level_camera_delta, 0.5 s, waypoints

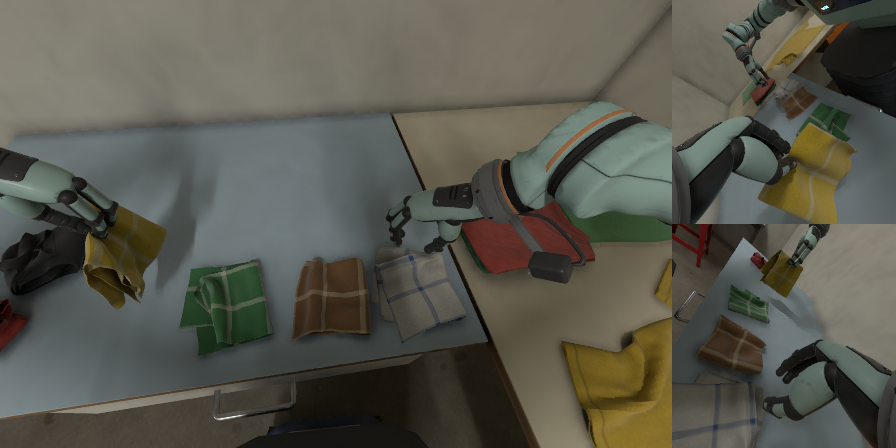R 117 322 198, -1 100 1, -91 -2 40, 29, tips 12 19 104, 18 61 105, 3 60 106. L -286 280 185, 1 100 0, -99 1 -14, 0, tips 14 -38 102, 18 -49 105, 4 -47 104. Base. Head -5 38. Camera 566, 2 82 58, 100 -3 0

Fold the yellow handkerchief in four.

R500500500500500500499t500501500i500500500m500500500 L460503467500500501500t503477487i498521490m500508496 B500500500
